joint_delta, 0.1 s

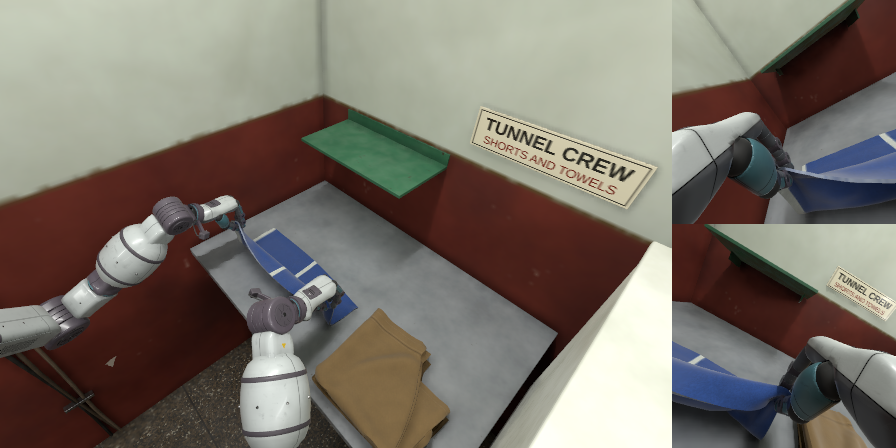R joints 55 22 -37 113 -4 -79 50, 783 -66 123, 38 4 -92, 92 -12 38, 0, tips 21 45 154, 28 67 155, 5 64 155. L joints 45 32 -6 113 14 -71 25, 792 362 155, 37 6 -93, -92 -14 -37, 0, tips 20 -48 153, 31 -63 155, 5 -63 156. Torso joints 459. Base. Camera 364 -480 952, 55 50 -67, 68 -74 0

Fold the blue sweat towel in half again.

R481504497511488503507499t503529489i500480492m502492495 L471501507516492509507500t504473489i498517492m502511494 B500500500
